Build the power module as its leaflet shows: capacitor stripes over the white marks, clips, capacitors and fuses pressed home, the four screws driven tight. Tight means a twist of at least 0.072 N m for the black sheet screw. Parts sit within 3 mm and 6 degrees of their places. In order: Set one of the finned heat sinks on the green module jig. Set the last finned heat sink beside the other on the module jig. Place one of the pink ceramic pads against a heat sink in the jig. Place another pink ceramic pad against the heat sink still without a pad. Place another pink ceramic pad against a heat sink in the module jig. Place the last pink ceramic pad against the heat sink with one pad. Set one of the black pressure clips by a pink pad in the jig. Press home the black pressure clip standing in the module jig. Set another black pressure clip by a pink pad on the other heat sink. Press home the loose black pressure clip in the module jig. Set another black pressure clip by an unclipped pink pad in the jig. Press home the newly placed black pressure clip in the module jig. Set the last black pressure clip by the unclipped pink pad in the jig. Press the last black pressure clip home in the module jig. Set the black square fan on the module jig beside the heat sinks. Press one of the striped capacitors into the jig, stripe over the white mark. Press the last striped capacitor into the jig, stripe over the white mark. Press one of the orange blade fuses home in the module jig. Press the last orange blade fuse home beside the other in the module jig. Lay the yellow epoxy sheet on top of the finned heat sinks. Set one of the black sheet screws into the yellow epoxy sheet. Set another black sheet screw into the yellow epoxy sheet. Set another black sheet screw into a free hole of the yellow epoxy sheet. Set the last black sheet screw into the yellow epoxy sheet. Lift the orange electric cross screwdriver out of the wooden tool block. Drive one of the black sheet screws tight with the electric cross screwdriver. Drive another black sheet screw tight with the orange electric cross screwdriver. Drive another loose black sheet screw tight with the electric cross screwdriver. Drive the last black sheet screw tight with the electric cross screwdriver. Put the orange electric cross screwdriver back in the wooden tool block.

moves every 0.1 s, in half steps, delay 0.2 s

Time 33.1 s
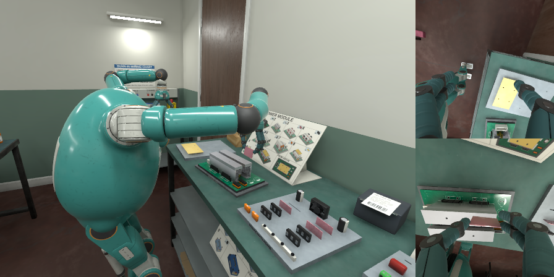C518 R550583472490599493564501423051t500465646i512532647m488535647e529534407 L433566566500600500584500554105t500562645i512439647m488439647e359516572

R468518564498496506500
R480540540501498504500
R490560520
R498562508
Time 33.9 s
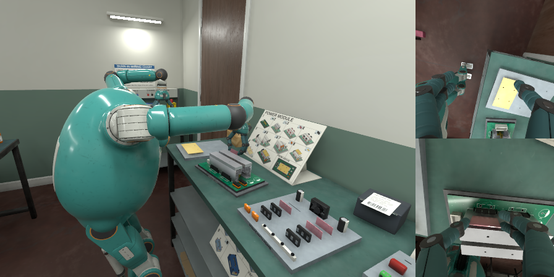C518 R539596493484598490567503426052t500465646i512532647m488535647e523539429 L433565566500600500584500554105t500562645i512439647m488439647e359515572

hold
R499504498496500507500
R497506497492498512500
R497508497493498508500
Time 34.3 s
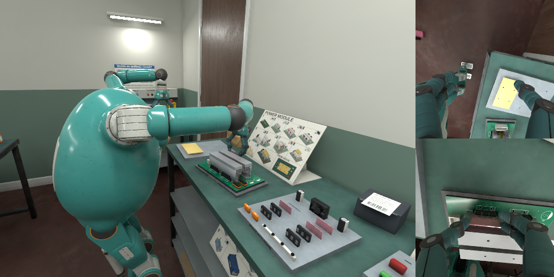C518 R539598493484598490567503426052t500465646i512532647m488535647e523540429 L433565566500600500584500554105t500562645i512439647m488439647e359515572

R494510498
R497512497
R499512498
R500514500
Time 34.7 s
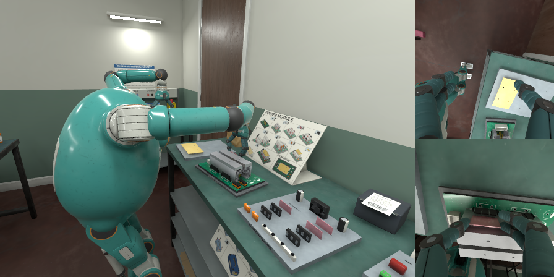C518 R538600493478597485568504426052t500465646i512532647m488535647e522541432 L433566567500600500584500554105t500562645i512439647m488439647e359515572

R500514500
R500512500
R500510500
R500508500
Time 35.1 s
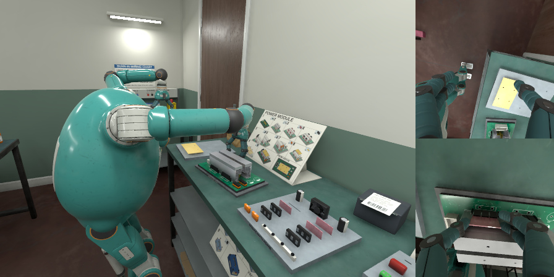C518 R537602492478597485568504426052t500465646i512532647m488535647e522543431 L433566567500600500584500554105t500562645i512439647m488439647e359515572

hold
hold
hold
Rt500501500m500499500
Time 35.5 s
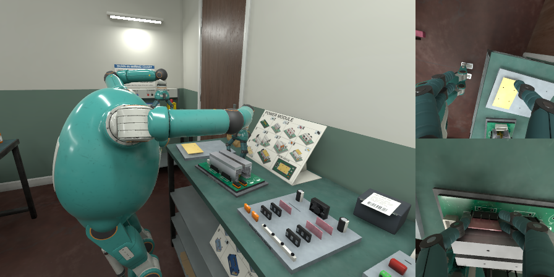C518 R537604492479597485568504426052t500465646i512532647m488535647e522543432 L433566567500600500584500554105t500562645i512439647m488439647e359515572

Rt500499500m500499500
Rt500498500i500502500m500502500
Rt500497500i500503500m500503500
Rt500496500i500505500m500505500
Rm500503500
Rm500501500
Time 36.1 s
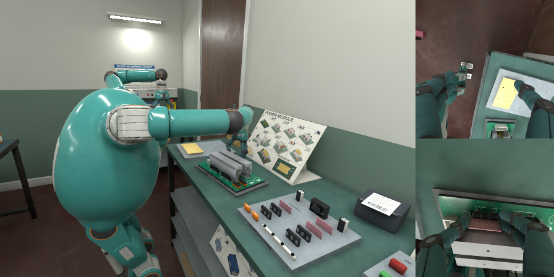C518 R537604492479597485568504426054t500463646i512533647m488536647e522543431 L433566566500600500584500554105t500562645i512439647m488439647e359515572

Ri500502500
R502496501
R505488504
R505486504t500500499
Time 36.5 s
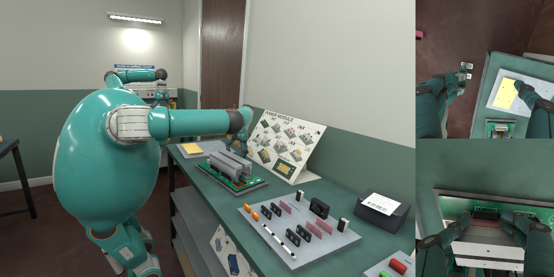C518 R537604492479597485568504426061t500460646i512537647m488538647e522543431 L433565566500600500584500554105t500562645i512439647m488439647e359515572

R503494503
hold
hold
hold
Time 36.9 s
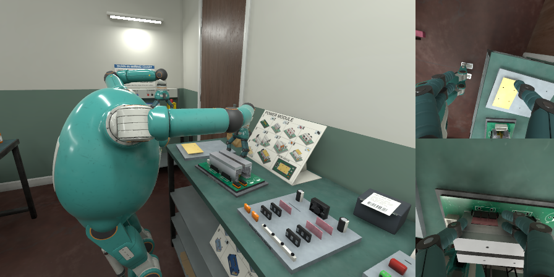C518 R538602493479597485568504426061t500460645i512538647m488538647e522542432 L433565567500600500584500554105t500562645i512439647m488439647e359515572

R500478500t500498500i500502500m500502500
R501454498
R502438492
R505436485
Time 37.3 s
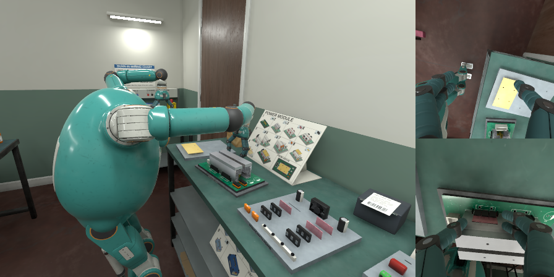C518 R538599493479597486568504426062t500460645i512538647m488539647e522541433 L433566567500600500584500554105t500562645i512439647m488439647e359516572

R513452464499504498500
R522474442499510498500
R529494417501514498500
R535504398501516496500
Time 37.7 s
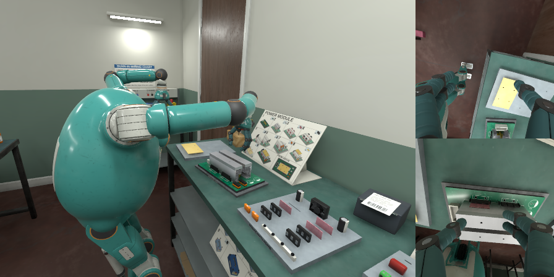C518 R540587487480597486566503425064t500459645i512539647m488540647e524535428 L433566567500600500584500554105t500562645i512439647m488439647e359515572

R541510385499520496500
R542510381499520496500
R543510379499520496500
R543510377499520496500
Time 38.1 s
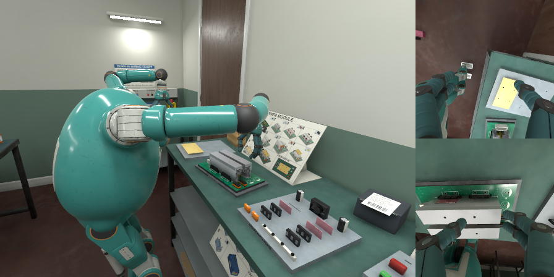C518 R549588464481598489555501417064t500459645i512539647m488540647e529535406 L433565566500600500584500554105t500562645i512439647m488439647e359515572

R545510380499520496500
R545510380497520495500
R543510379497520495500
R542508381500520494500
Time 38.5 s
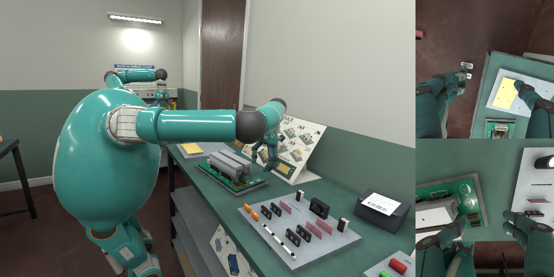C518 R558590437483598492542499409064t500459645i512539647m488540647e527535382 L433565566500600500584500554105t500562645i512439647m488439647e359515572

R539508393500518494500
R532510409499516496500
R525518432499512498500e486496471
R518528455499506498500
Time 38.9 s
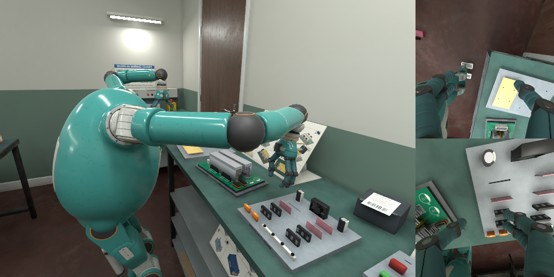C518 R567592412486599493528497404064t500459645i512539647m488540647e522534365 L433565566500600500584500554105t500562645i512439647m488439647e359515572

R509540478
R503544490500502500500
R501528498
hold
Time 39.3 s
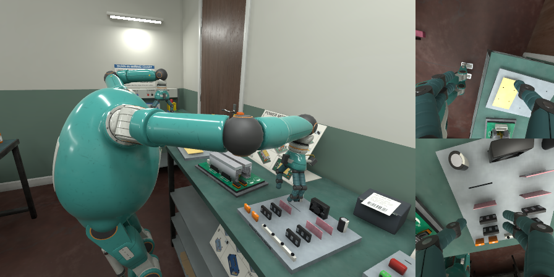C518 R570599403487599493524497403064t500459645i512539647m488540647e520535361 L433566567500600500584500554105t500562645i512439647m488439647e359515572

hold
hold
hold
R502514501t500501500m500499500
R502528501
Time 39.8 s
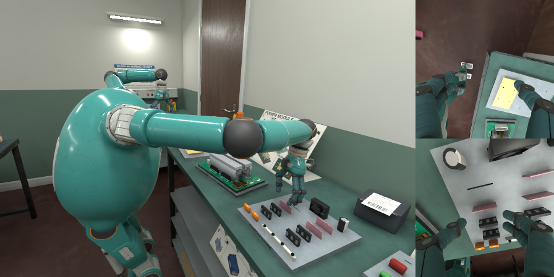C518 R570602403487599494523497403064t500459645i512539647m488540647e520536361 L433565567500600500584500554105t500562645i512439647m488439647e359515572

R501534498
R502530499500498500500
R502524501
R500518500
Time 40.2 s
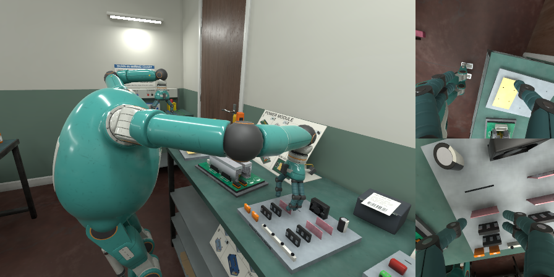C518 R571607403487599493524497403063t500459645i512539647m488539647e520538361 L433566566500600500584500554105t500562645i512439647m488439647e359515572

hold
hold
hold
R500500500t500505500i500495500m500495500
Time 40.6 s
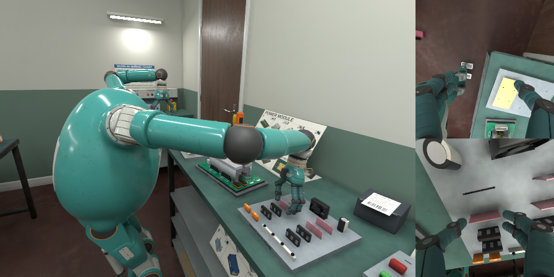C518 R571610403487599493524497403063t500459645i512539647m488539647e520540361 L433565566500600500584500554105t500562645i512439647m488439647e359515572

hold
Rt500505500i500495500m500495500
Rt500502500i500499500m500498499
Rt500505499i500496499m500496499
Rm500496499
Rt500505500i500496500
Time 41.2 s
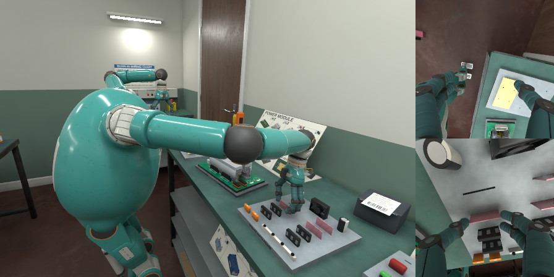C518 R571610403487599493524497403053t500465645i512535647m488534646e520540361 L433565566500600500584500554105t500562645i512439647m488439647e359515572

Ri500495500m500497500
Rt500504500
Ri500494499
R500496500i500495499
R500488500t500502500i500496500m500501501
R499486502
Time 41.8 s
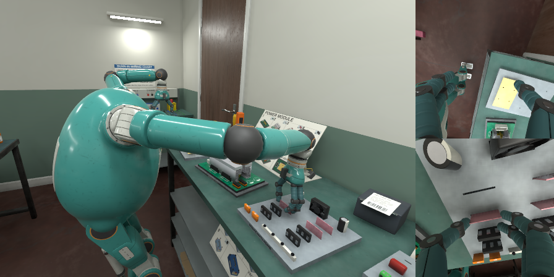C518 R571610403487599493524497403049t500466645i512535647m488530646e520540361 L433565567500600500584500554105t500562645i512439647m488439647e359515572

Rt500501500i500497500m500501500
Rm500501500
hold
hold
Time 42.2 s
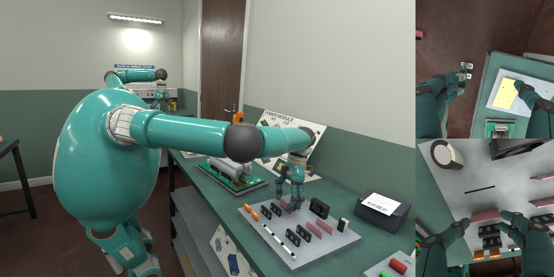C518 R571608403487599493524497403050t500466646i512535647m488531647e520539361 L433565567500600500584500554105t500562645i512439647m488439647e359515572

R501486498
R500470500t500501500
R498444501m500501500
R494424506i500498500
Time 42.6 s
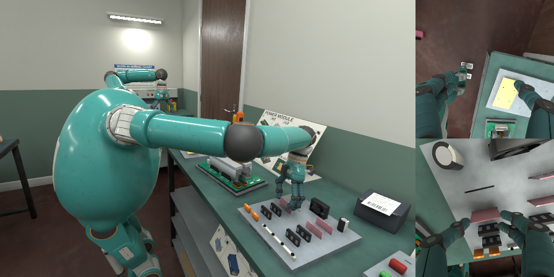C518 R571606403487599493524497403051t500466646i512535647m488531647e520539361 L433566566500600500584500554105t500562645i512439647m488439647e359515572

R482428519501498498500
R467446534501498496500
R448466555502496494500
R430478573505494491500
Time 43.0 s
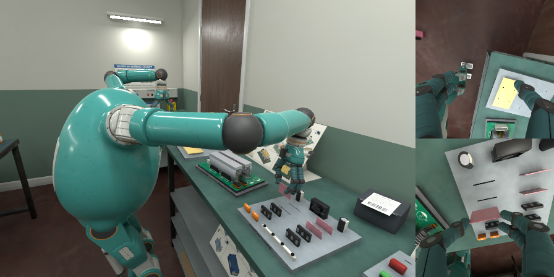C518 R568592406488599494525497403051t500465646i512535647m488532647e519533360 L433565566500600500584500554105t500562645i512439647m488439647e359515572

R420482584505494489500e499486502
R414480591507494490500e505484512
R411482592507492492500e511490524
R411484592507492490500e516494536
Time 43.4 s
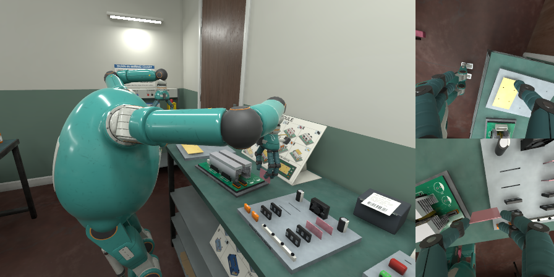C518 R553587423496600497529498404051t500465646i512535647m488532647e518530359 L433566566500600500584500554105t500562645i512439647m488439647e359515572

R413484593507494490500
R413484593507494490500
R413482593507492490500
R414482591507492490500
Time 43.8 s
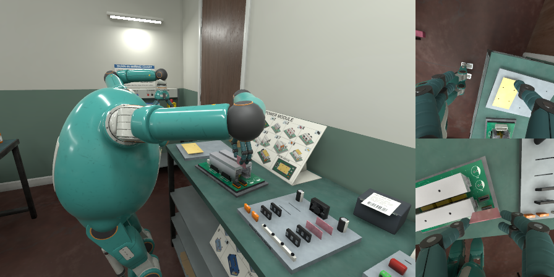C518 R533583444505600502534500406051t500465646i512535647m488532647e522528367 L433565566500600500584500554105t500562645i512439647m488439647e359515572

R420486584505494489500
R429492575505494491500e513488588
R445508558504496495500
R459528544503498497500
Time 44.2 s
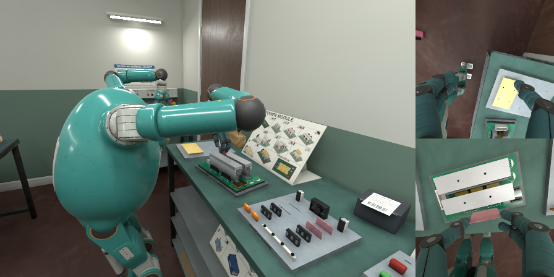C518 R515579464514599507539501408051t500465646i512535647m488532647e527527386 L433565567500600500584500554105t500562645i512439647m488439647e359515572

R476556524502498499500
R491574510
R497568503
R500552500
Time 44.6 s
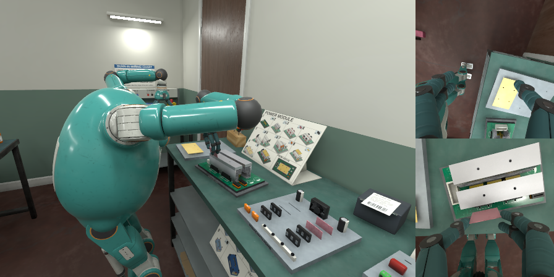C518 R507588472516598509541502409051t500465646i512535647m488532647e529529398 L433566567500600500584500554105t500562645i512439647m488439647e359515572

R500528500
R500510500
hold
hold
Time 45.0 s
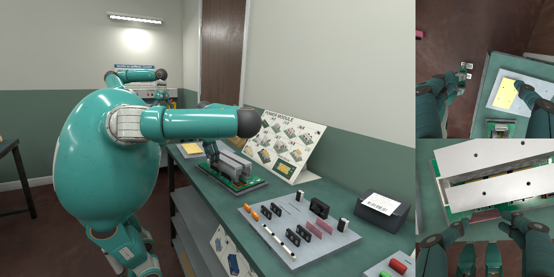C518 R507597473516598509541502409051t500465646i512535647m488532647e529537399 L433565566500600500584500554105t500562645i512439647m488439647e359515572

R507502504506502494500
R510506509510502488500
R508510509
R505510506
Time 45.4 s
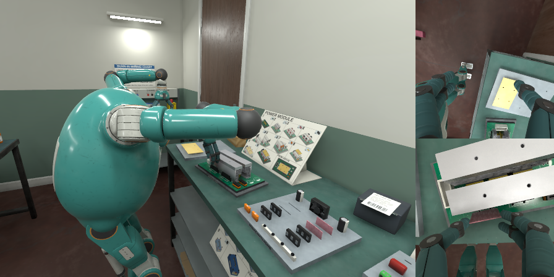C518 R508598473519597512540503408051t500465646i512535647m488532647e529537399 L433565567500600500584500554105t500562645i512439647m488439647e359515572

R503512503
R502514501501500498500
R500514500
R500514500
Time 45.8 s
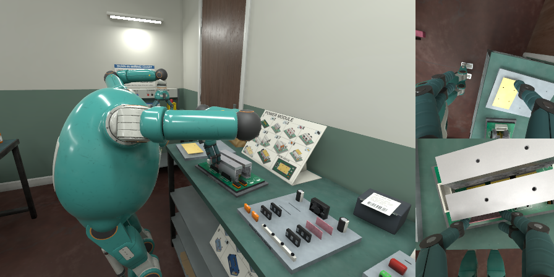C518 R509600475521597513540504409051t500465646i512535647m488532647e529538399 L433565567500600500584500554105t500562645i512439647m488439647e359515572

R500512500
R500510500
R500508500
hold
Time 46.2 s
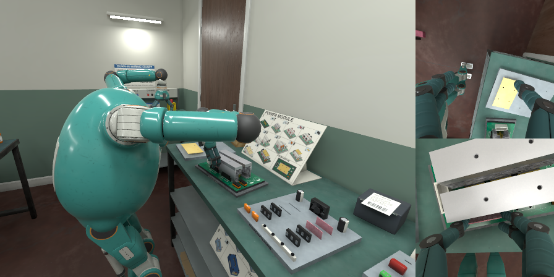C518 R509603475522597514540504409051t500465646i512535647m488532647e529540399 L433565567500600500584500554105t500562645i512439647m488439647e359515572

hold
R500500500
hold
Rt500501500i500499500
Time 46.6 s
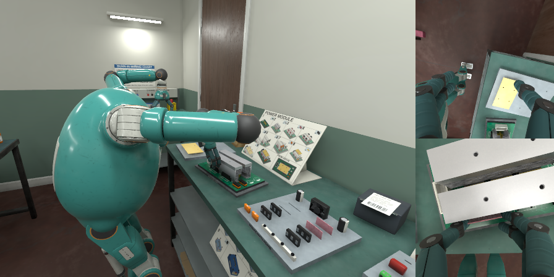C518 R509604475522597514540504409051t500465646i512535647m488532647e529541399 L433565566500600500584500554105t500562645i512439647m488439647e359515572

Rt500499500i500501500m500501500
Rt500497500i500502500m500503500
Rt500496500i500504500m500504500
Rt500496500i500504500m500504500
Ri500502500m500504500
hold
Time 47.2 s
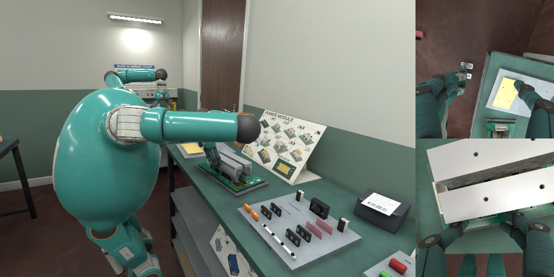C518 R509604475522597514540504409055t500463646i512537647m488534647e529541399 L433565566500600500584500554105t500562645i512439647m488439647e359515572

hold
hold
R500498500
R497492497
R493484496
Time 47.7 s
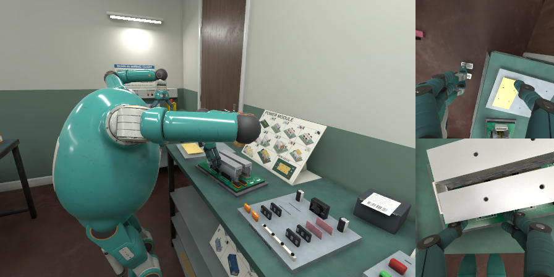C518 R509604475522597514540504409061t500461646i512539647m488537647e529541399 L433565566500600500584500554105t500562645i512439647m488439647e359515572

R495470496
R499454498e501464498
R501438498
R504428495
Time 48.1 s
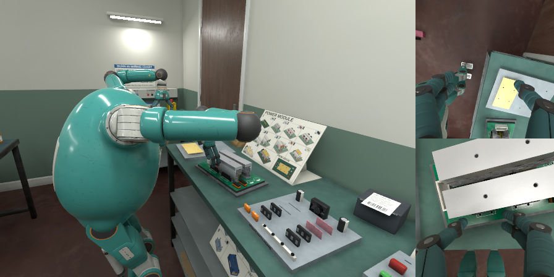C518 R508600474522597514540504409061t500461646i512539647m488537647e529539399 L433565566500600500584500554105t500562645i512439647m488439647e359515572

R515438484
R530458469498498501500
R546482451
R561502437498496501500
